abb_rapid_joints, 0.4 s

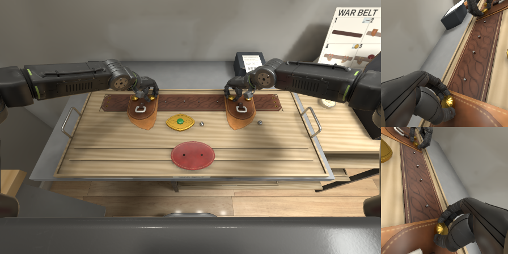R joints 84 44 -108 86 85 -31 3, 591 -169 31, -1 0 -100, 76 65 -1, 19, tips 13 23 104, 21 54 105, 6 56 105, -8 33 49, -18 34 44. L joints 87 42 -112 88 73 -31 23, 592 160 31, -1 0 -100, -83 56 1, 21, tips 12 -23 104, 20 -56 105, 5 -57 105, -8 -34 49, -18 -34 44. Torso joints 796. Base. Head 0 58. Camera 124 1 551, 53 0 -85, 0 -100 0
T_ROB_R: MoveAbsJ [83.8,44.2,-107.7,85.8,84.9,-31.1,3.4], vmax, fine, tool0;
T_ROB_R: g_MoveTo 19.0;
T_ROB_R: Set_thumb [13.0,23.5,104.2];
T_ROB_R: Set_index [21.1,53.7,105.2];
T_ROB_R: Set_middle [5.9,56.5,105.2];
T_ROB_R: Set_ring [-8.0,33.3,48.9];
T_ROB_R: Set_little [-17.9,33.8,44.2];
T_ROB_L: MoveAbsJ [86.7,42.3,-112.0,88.2,73.5,-30.8,23.3], vmax, fine, tool0;
T_ROB_L: g_MoveTo 20.9;
T_ROB_L: Set_thumb [12.5,-22.8,104.3];
T_ROB_L: Set_index [19.6,-56.0,105.1];
T_ROB_L: Set_middle [5.0,-56.5,104.6];
T_ROB_L: Set_ring [-7.8,-33.9,48.6];
T_ROB_L: Set_little [-17.9,-33.9,44.0];
Set_torso [795.9];
Set_base [0.0,0.0,0.0];
Set_head [-0.1,57.9];

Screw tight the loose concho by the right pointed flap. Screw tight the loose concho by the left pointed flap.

T_ROB_R: MoveAbsJ [82.6,44.0,-106.1,93.9,50.6,-42.8,56.0], vmax, fine, tool0;
T_ROB_R: g_MoveTo 4.4;
T_ROB_R: Set_thumb [13.6,36.5,99.9];
T_ROB_R: Set_index [19.2,45.2,102.5];
T_ROB_R: Set_middle [5.3,47.8,102.2];
T_ROB_R: Set_ring [-8.0,33.8,48.4];
T_ROB_R: Set_little [-17.6,33.9,43.9];
T_ROB_L: MoveAbsJ [79.9,41.3,-101.0,76.7,108.9,-38.7,-36.5], vmax, fine, tool0;
T_ROB_L: g_MoveTo 5.8;
T_ROB_L: Set_thumb [13.5,-36.2,100.3];
T_ROB_L: Set_index [18.6,-47.0,103.1];
T_ROB_L: Set_middle [5.0,-51.1,102.5];
T_ROB_L: Set_ring [-8.8,-35.2,47.3];
T_ROB_L: Set_little [-17.8,-34.4,43.2];
